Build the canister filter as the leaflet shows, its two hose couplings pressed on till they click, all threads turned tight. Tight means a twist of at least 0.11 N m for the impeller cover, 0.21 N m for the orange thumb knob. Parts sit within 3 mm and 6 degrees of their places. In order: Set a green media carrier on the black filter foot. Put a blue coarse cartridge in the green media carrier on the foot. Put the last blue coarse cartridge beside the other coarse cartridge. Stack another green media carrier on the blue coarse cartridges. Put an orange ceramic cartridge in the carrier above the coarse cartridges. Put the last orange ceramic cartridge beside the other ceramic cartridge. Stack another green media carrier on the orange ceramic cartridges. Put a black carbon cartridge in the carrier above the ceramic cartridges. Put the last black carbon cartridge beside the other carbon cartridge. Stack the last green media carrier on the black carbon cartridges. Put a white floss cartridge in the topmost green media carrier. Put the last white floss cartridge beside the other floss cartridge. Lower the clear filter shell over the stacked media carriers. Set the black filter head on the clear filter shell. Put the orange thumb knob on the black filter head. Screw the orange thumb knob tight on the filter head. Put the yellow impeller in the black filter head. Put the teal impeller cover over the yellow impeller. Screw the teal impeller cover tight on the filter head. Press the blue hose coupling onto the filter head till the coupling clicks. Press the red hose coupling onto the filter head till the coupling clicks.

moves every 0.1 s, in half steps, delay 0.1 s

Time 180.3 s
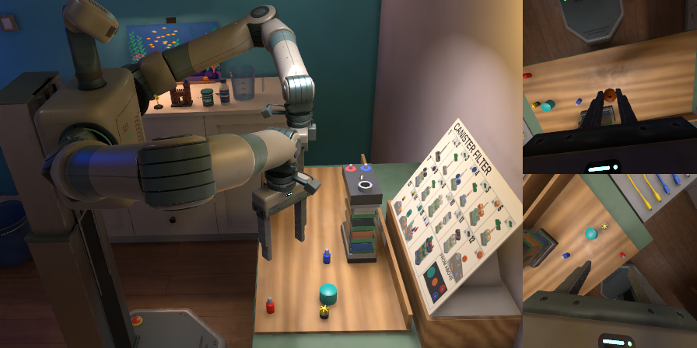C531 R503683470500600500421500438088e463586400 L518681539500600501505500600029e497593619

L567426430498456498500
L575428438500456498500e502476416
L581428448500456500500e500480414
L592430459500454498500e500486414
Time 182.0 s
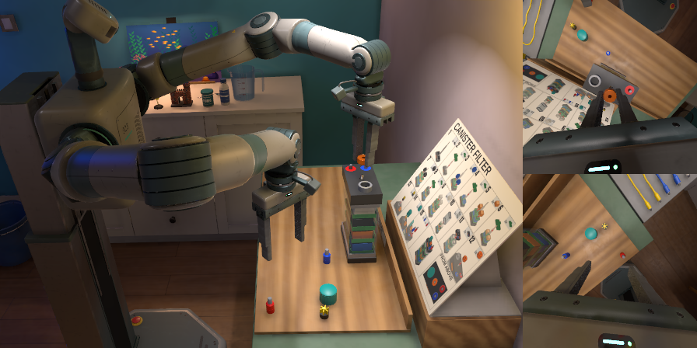C531 R503683470500600500421500438088e463586400 L556656517500600500442500581029e498590581

hold
hold
L496498506
hold
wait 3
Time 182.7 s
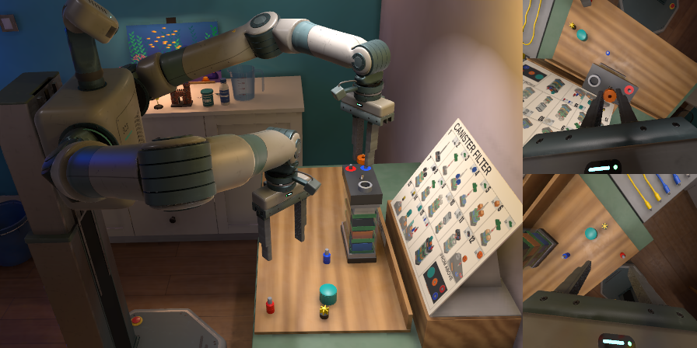C531 R503683470500600500421500438088e463586400 L556656518500600500442500581029e499590581

L496510502
L496522504
L496532506
L496534506
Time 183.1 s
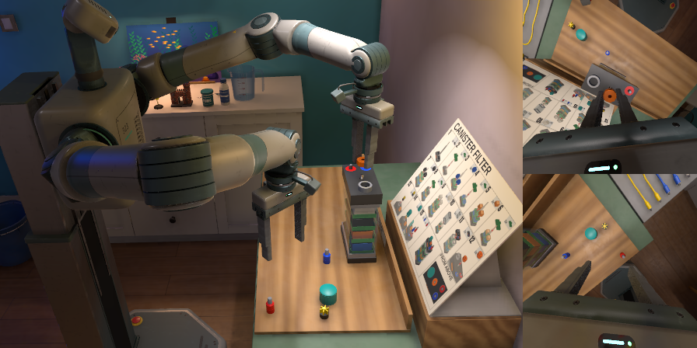C531 R503683470500600500421500438088e463586400 L556658518500600500442500581029e499591581

L496528504
L496522502
L498516502
L498514502
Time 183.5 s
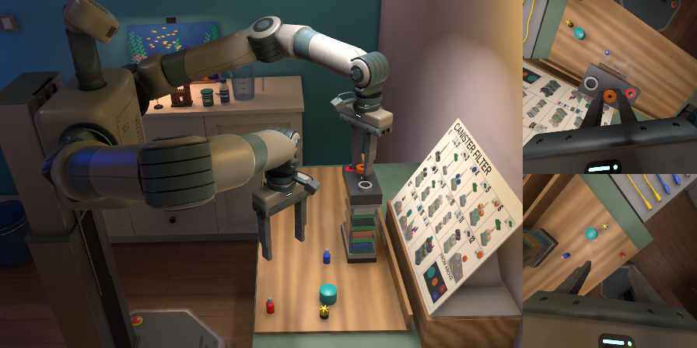C531 R503683470500600500421500438088e463586400 L556663518500600500442500581029e500593583

hold
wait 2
L496498502
hold
hold
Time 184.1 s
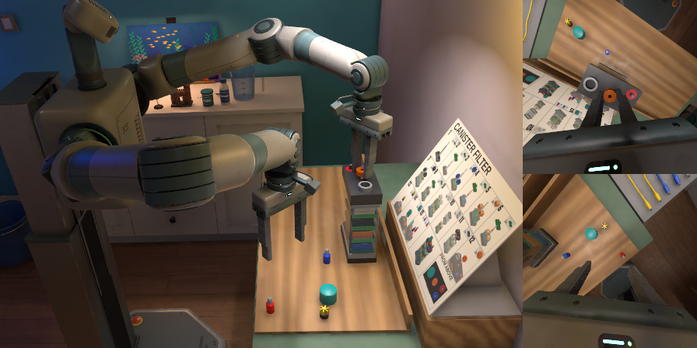C531 R503683470500600500421500438088e463586400 L556665518500600500442500581029e500594583

L498500504
L498504504
Le500504494
L496504502498508500500
L496502502498544500500
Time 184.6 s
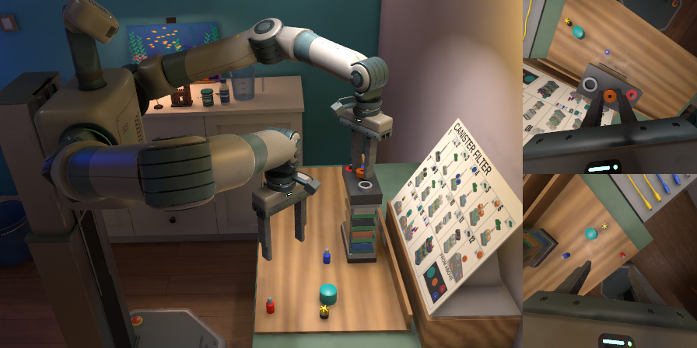C531 R503683470500600500421500438088e463586400 L556666518500600500442500581029e500595583

L496500502500586500500e504518496
L496500502500616500500
L496500502500630500500e504520498
L496500502500632500500
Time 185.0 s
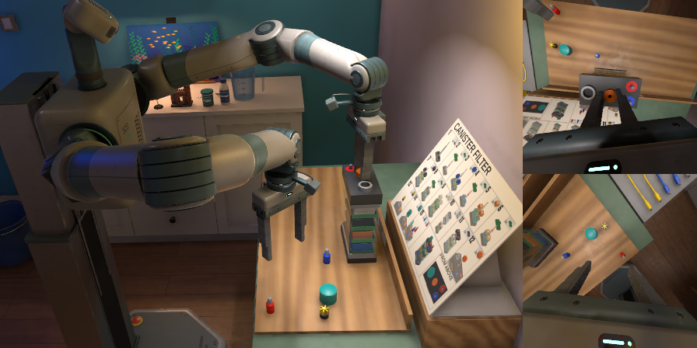C531 R503683470500600500421500438088e463586400 L556666518500600500479500598029e501596584

L496500502500632500500
L496500502500632500500e504520496
L496500502500632500500
L496500502500634500500e504516494
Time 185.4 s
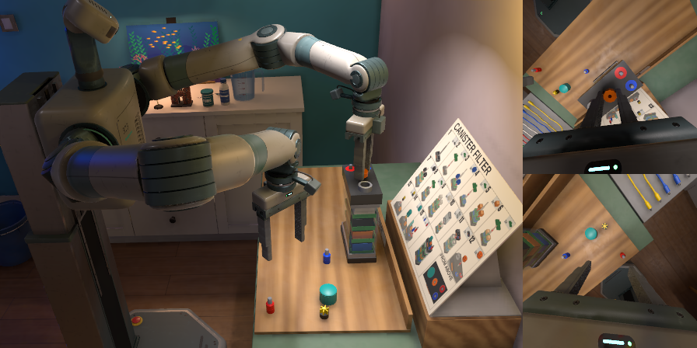C531 R503683470500600500421500438088e463586400 L556666518500600500563500578029e502599584

L496500502500634500500
L496500502500632500500
L496500502500632500500e504516494
L496500502500632500500
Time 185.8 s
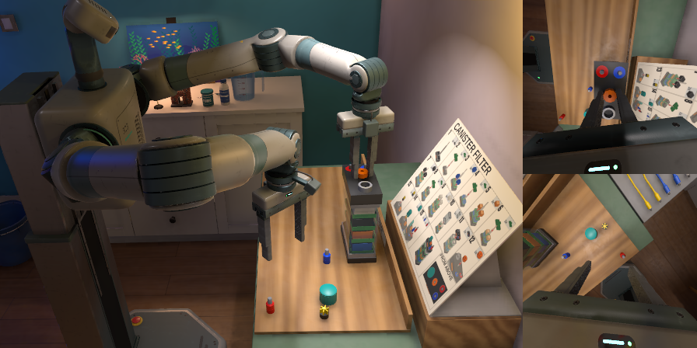C531 R503683470500600500421500438088e463586400 L556666518500600500600500509029e502601585

L496500502500632500500
L496500502500632500500e504514494
L496500502500634500500
L496500502500634500500
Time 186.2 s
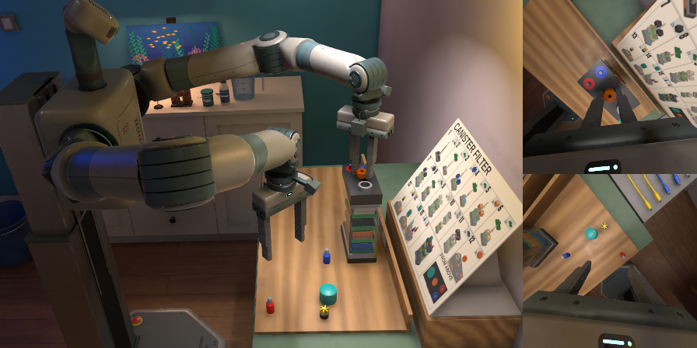C531 R503683470500600500421500438088e463586400 L556666518500600500582500443029e503603585

L496500502500634500500e504516494
L496500502500632500500
L496500502500632500500e502510494
L496500502500632500500
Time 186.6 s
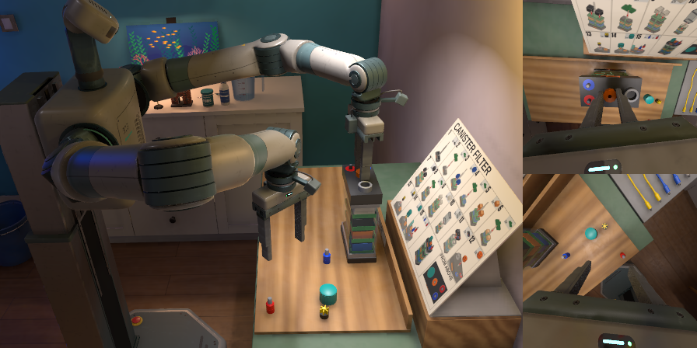C531 R503683470500600500421500438088e463586400 L556666518501600500506500400029e503605586

L496500502502626500500
L496500502500588500500
L496500502500546500500
hold
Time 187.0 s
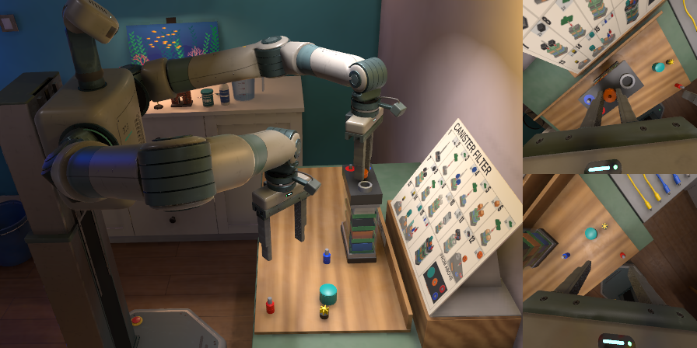C531 R503683470500600500421500438088e463586400 L556666518500600500444500417029e503606586

hold
hold
hold
L496500502500454500510e499496490
L496500502500410500508
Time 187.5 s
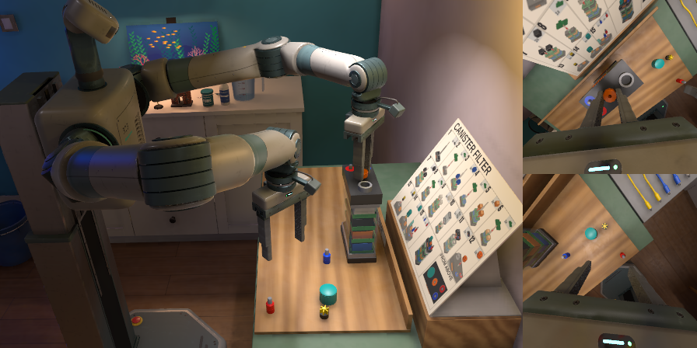C531 R503683470500600500421500438088e463586400 L556666518500600500440500420029e503607586

L498498502500378500500
L498496502500370500500e497492490
L498498504500368500500
L498498504500368500500
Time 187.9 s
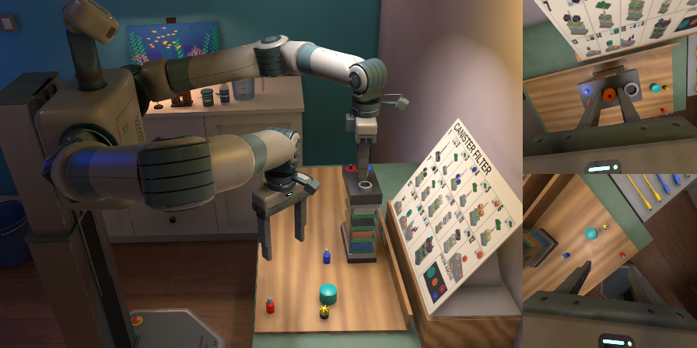C531 R503683470500600500421500438088e463586400 L556667518500600500488500401037e503606585

L496498502500368500500e497494490
L498498502500368500500
L498496502500368500500e497492490
L496496502500368500500
